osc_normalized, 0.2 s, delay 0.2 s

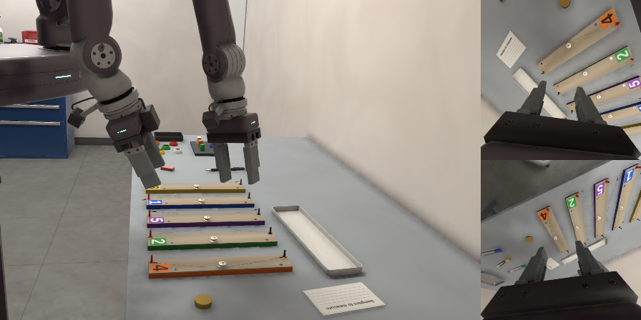R 354 69 1022, 25 35 -90, -44 87 21, 56. L 463 208 995, 20 4 -98, -97 16 -19, 56. Camera 793 -583 1286, -37 88 -29, 91 40 7

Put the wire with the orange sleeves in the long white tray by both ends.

[0.019, 0.032, -0.025, -0.093, 0.034, -0.055, -0.19, 0.132, 0.015, 0.008, 0.015, 0.085, -0.147, -0.19]
